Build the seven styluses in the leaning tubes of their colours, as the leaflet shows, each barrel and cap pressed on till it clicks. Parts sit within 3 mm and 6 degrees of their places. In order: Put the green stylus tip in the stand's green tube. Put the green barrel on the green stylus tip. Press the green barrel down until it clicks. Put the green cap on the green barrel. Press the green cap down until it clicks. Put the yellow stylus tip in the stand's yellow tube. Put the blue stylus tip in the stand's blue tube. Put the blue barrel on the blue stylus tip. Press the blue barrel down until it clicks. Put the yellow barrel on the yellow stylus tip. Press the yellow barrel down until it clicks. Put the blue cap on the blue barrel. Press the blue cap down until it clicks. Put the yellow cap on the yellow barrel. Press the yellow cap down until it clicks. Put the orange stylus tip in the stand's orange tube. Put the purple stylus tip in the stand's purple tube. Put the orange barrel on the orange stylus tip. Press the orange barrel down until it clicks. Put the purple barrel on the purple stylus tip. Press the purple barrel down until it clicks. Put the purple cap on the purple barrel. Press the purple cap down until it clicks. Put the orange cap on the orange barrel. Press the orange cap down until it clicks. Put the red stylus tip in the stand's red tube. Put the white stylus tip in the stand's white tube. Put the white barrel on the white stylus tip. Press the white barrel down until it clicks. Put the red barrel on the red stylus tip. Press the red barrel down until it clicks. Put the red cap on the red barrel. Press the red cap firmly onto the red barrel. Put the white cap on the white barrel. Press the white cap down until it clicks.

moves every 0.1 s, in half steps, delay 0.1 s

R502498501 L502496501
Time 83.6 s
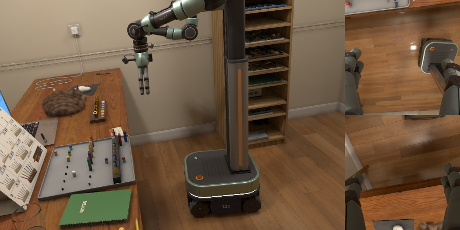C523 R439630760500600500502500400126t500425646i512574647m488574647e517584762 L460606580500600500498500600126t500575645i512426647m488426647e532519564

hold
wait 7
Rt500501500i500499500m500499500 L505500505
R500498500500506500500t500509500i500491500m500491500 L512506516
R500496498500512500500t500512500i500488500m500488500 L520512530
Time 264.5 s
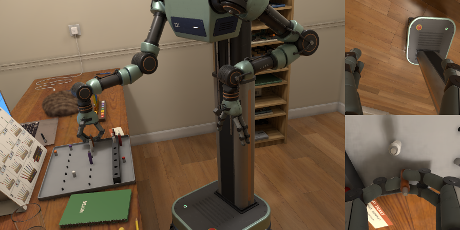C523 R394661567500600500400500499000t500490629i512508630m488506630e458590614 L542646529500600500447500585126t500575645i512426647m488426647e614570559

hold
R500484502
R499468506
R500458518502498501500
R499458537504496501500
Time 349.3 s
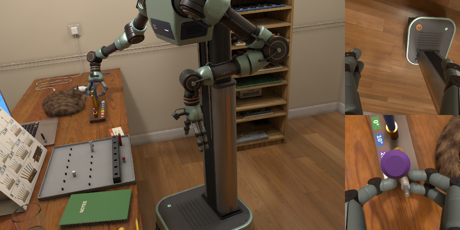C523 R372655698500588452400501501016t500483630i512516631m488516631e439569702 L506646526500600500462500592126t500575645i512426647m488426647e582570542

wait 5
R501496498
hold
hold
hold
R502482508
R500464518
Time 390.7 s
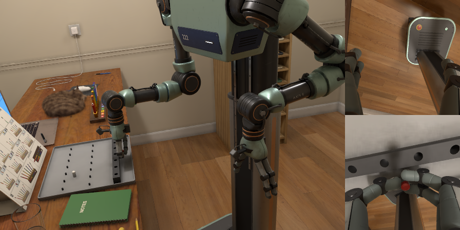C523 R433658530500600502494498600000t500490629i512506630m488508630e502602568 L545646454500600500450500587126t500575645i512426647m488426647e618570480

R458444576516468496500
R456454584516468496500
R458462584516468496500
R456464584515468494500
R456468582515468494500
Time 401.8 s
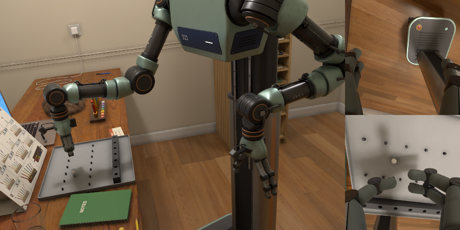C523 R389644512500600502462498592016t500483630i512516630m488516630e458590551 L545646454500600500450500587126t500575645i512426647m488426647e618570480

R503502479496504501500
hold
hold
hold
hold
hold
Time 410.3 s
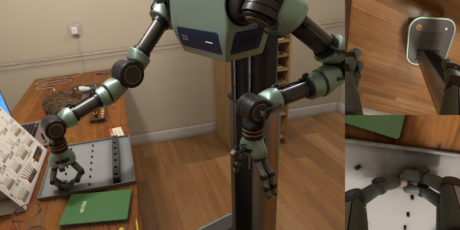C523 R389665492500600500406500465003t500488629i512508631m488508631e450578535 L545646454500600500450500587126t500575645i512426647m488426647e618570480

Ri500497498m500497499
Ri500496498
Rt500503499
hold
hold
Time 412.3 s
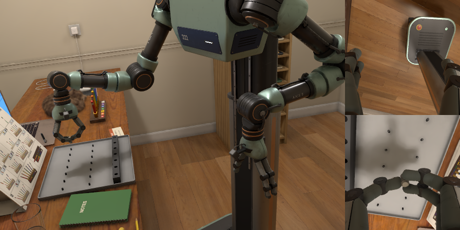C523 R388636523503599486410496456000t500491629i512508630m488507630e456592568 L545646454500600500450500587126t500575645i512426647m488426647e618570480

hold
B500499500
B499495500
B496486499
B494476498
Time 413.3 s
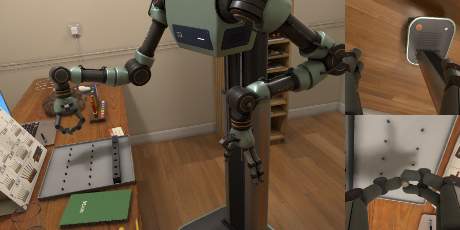C523 R383636544502599486410496457000t500491629i512508630m488507630e451592588 L539646473500600500451500587126t500575645i512426647m488426647e612570500

B483437497
B483433496
B483433496
B483436496
B484438496
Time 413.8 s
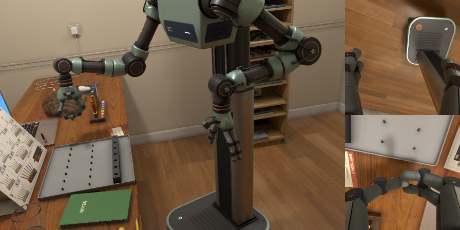C523 R374636581502599486409496458000t500491629i512508630m488507630e443592624 L529646508500600500452500588126t500575645i512426647m488426647e602570532

B485442496
B486448497
B488454497
B490461498
B492471498
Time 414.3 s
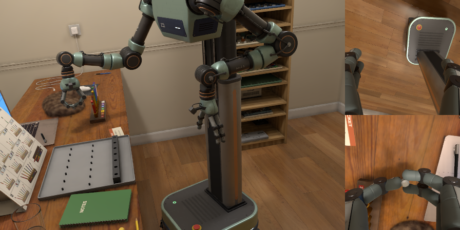C523 R366636614502599485409496460000t500491629i512508630m488507630e436592655 L520646539500600500453500588126t500575645i512426647m488426647e594570562

B495480499
B498490499
hold
hold
hold
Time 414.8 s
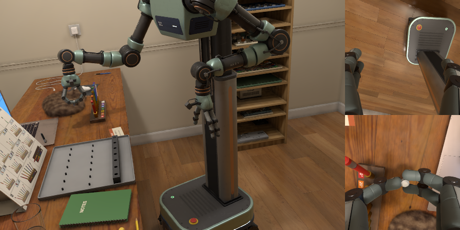C523 R364636624502599485408496460000t500491629i512508630m488507630e434592665 L518646548500600500454500589126t500575645i512426647m488426647e592570571

hold
hold
R498496517498498500500
R494494534496498501500
R485492559492496500500
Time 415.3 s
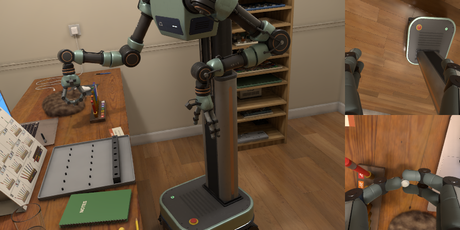C523 R364636625502599485409496460000t500491629i512508630m488507630e434592666 L518646548500600500454500589126t500575645i512426647m488426647e592570571

R478492579490494500500
R475490594488492501500
R477488602486492501500
R482486605486492501500
R487484602486492501500
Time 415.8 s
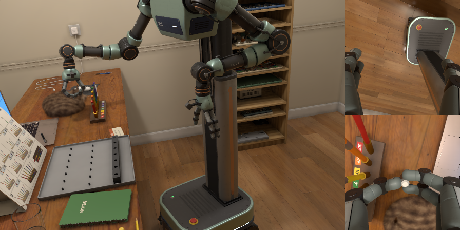C523 R358634646502597476411491455000t500491629i512508630m488507630e430585688 L518646548500600500454500589126t500575645i512426647m488426647e592570571

R494484604486490501500
R500486605484490504500
R506488603484492504500
R510488604484492502500
R514488604484492502500
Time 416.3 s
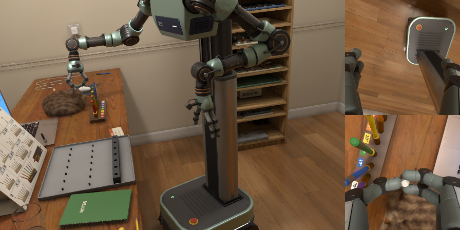C523 R356631674503593464415483450000t500491629i512508630m488507630e432571713 L518646548500600500454500589126t500575645i512426647m488426647e592570571

R520488600484492504500
R526490601486492503500
R531490597486492503500
R535494588486492501500
R537496580488494503500
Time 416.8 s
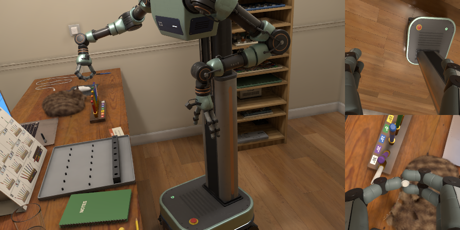C523 R362628701504587451420474446000t500491629i512508630m488507630e436554728 L518646548500600500454500589126t500575645i512426647m488426647e592570571

R532498558492496502500
R525500535496496501500
R516500515
hold
hold
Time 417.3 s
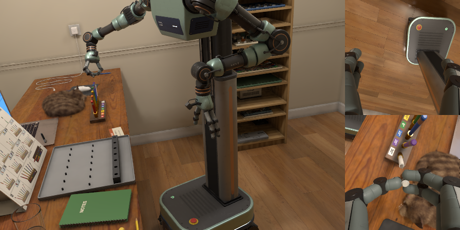C523 R369628715505584446422469445000t500491629i512508630m488507630e438548732 L518646548500600500454500589126t500575645i512426647m488426647e592570571

hold
hold
hold
R503498495
hold
hold
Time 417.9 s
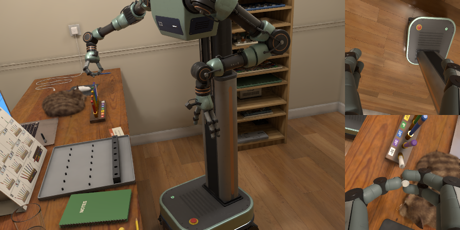C523 R369628715505584446422469445000t500491629i512508630m488507630e438548732 L518646548500600500454500589126t500575645i512426647m488426647e592570571

hold
R503506493
R504514489500500502500
R505520485
R505524485500502502500
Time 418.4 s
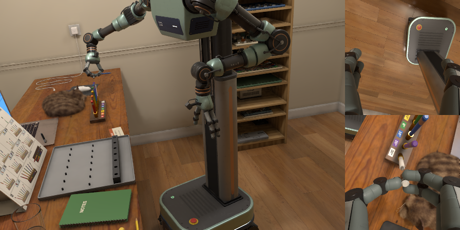C523 R369630714505584446422469445000t500491629i512508630m488507630e438549732 L518646548500600500454500589126t500575645i512426647m488426647e592570571

R503524485
R503518487
R504514489
R504510491
R503508493
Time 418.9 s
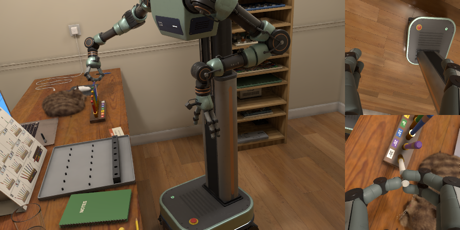C523 R370636710504584446422468446000t500491629i512508630m488507630e439554730 L518646548500600500454500589126t500575645i512426647m488426647e592570571

R503506493
hold
R501500498
hold
hold
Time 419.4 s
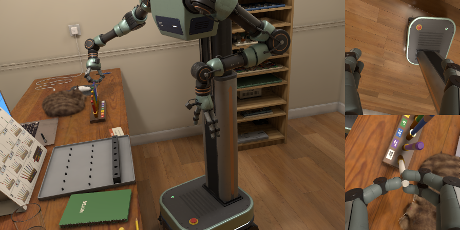C523 R370638709503584446422468446000t500491629i512508630m488507630e439556729 L518646548500600500454500589126t500575645i512426647m488426647e592570571

R501500498
R503504495
R503504493t500500499i500500499m500500499
R503504493t500494501i500506500m500506500
R502510491502498500500t500491502i500510501m500510501
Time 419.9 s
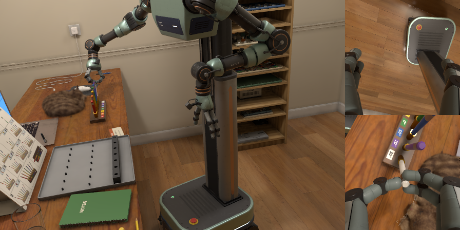C523 R370639709503584446422468446000t500490628i512508630m488507630e440556729 L518646548500600500454500589126t500575645i512426647m488426647e592570571

R501514487503498497500t500491501i500510501m500511501
R502524481505496495500
R502534475507496494500i500503500m500503500
R503542470507496494500
R503544470
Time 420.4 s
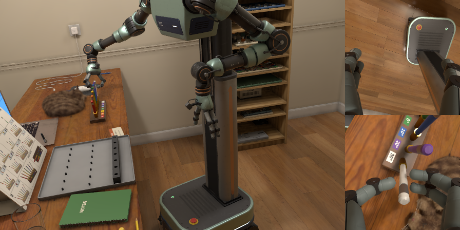C523 R371646705508586449423473442020t500481629i512518631m488518630e438563724 L518646548500600500454500589126t500575645i512426647m488426647e592570571

R504538474
R504528481
R505520485
R505516485
R505516486
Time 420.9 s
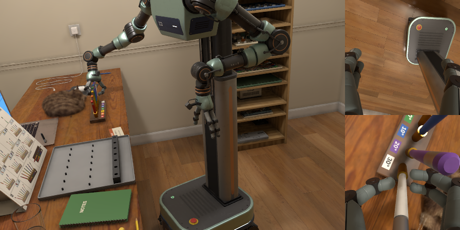C523 R371654699509586450423475442021t500481629i512518631m488518630e437570718 L518646548500600500454500589126t500575645i512426647m488426647e592570571

R507520484
R506522482
R506524480
R508526480
R508524482
R505514488
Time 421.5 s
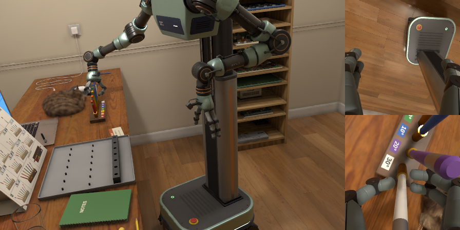C523 R371654699508587451423474441021t500481629i512518631m488518630e437571717 L518646548500600500454500589126t500575645i512426647m488426647e592570571

R503504495
R502496501
R502486508t500496500i500504500m500504500
R497460521
R491438533
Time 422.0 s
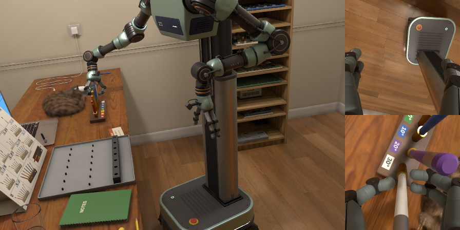C523 R371653700509586450423475441022t500480629i512519631m488519631e438570718 L518646548500600500454500589126t500575645i512426647m488426647e592570571

R487444534
R484464528
R476474520
R476478512
R487482499
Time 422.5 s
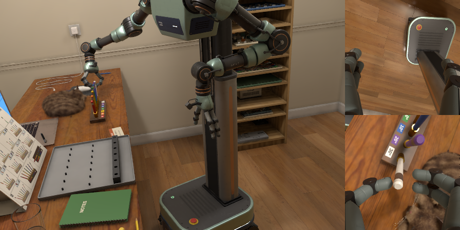C523 R367642708509586450423474442028t500477629i512522631m488522631e434563721 L518646548500600500454500589126t500575645i512426647m488426647e592570571

R499486488
R505490486
R505492488
R503496495
R501502504
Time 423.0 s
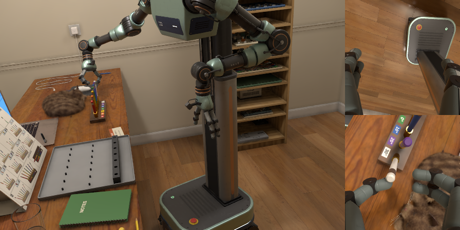C523 R365639706509586450423475442029t500476629i512522631m488522631e434562722 L518646548500600500454500589126t500575645i512426647m488426647e592570571

R498504509
R500504508
hold
hold
hold
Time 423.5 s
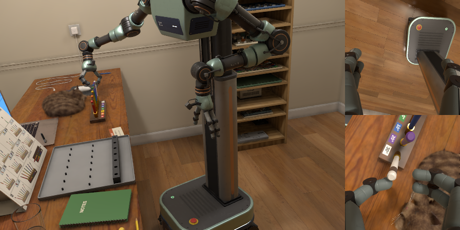C523 R365640708509586450423475442029t500476629i512522631m488522631e433563721 L518646548500600500454500589126t500575645i512426647m488426647e592570571

hold
hold
R500498500
hold
R500498500
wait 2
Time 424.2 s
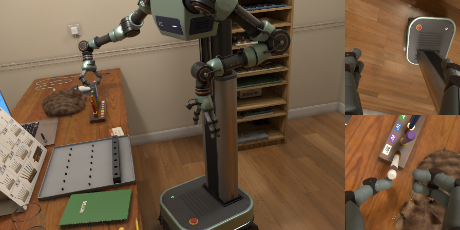C523 R365640708509586450423475442029t500476629i512522631m488522631e433563720 L518646548500600500454500589126t500575645i512426647m488426647e592570571

R501492504502500500500
R498484511
R498472517
R497460521t500496500i500504500m500504500
R495438530502500501500t500494500i500506500m500506500
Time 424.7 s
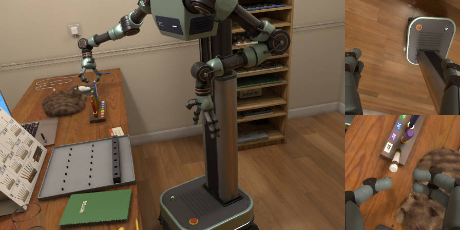C523 R364636711509587451423475441029t500476629i512522631m488522631e432561722 L518646548500600500454500589126t500575645i512426647m488426647e592570571

R489418542
R485406549504500501500
R484408547504500501500
R488428536504500501500
R493450522
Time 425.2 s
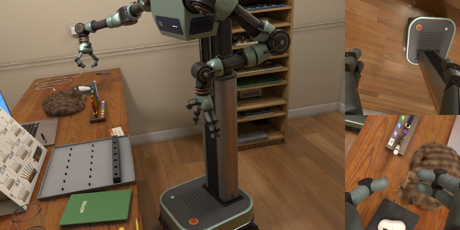C523 R360614723508588454423476441040t500470629i512528631m488528631e431549727 L518646548500600500454500589126t500575645i512426647m488426647e592570571

R498476509502500500500
hold
hold
hold
hold
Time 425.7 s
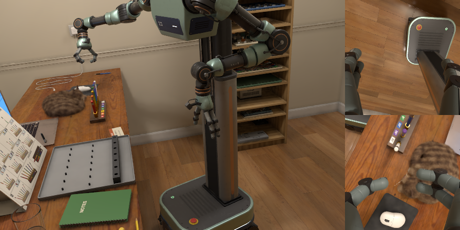C523 R359610725508589455423477440041t500470629i512528631m488528631e429545728 L518646548500600500454500589126t500575645i512426647m488426647e592570571

hold
hold
hold
hold
hold
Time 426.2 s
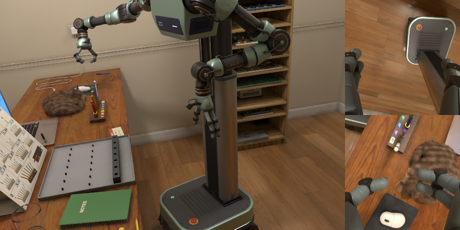C523 R359610725508589455423477440041t500470629i512528631m488528631e429545728 L518646548500600500454500589126t500575645i512426647m488426647e592570571

done
